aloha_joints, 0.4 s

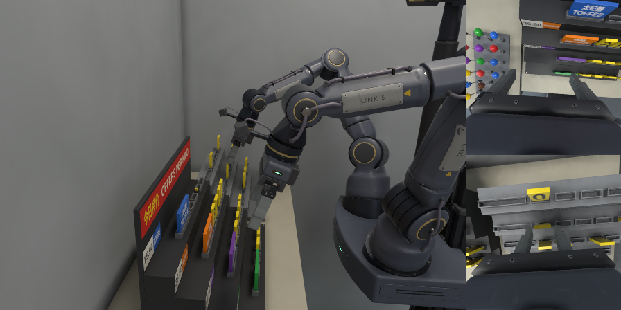R joints 29 24 38 100 -48 51 29, 523 -253 169, 34 0 -94, 0 -100 0, 42. L joints 19 -3 12 102 -18 59 -5, 424 332 274, 34 0 -94, 0 -100 0, 107. Torso joints 473. Base. Camera 421 1008 620, 7 -94 -33, -100 -8 2
[0.339, -0.059, 0.210, 1.782, -0.313, 1.036, -0.085, 0.97, 0.507, 0.410, 0.671, 1.749, -0.833, 0.882, 0.511, 0.38, 0.473, 0.000, 0.000, 0.000]

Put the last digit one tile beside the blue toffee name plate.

[0.339, -0.059, 0.210, 1.782, -0.313, 1.036, -0.085, 0.97, 0.483, 0.468, 0.631, 1.748, -0.889, 0.839, 0.552, 0.38, 0.473, 0.000, 0.000, 0.000]
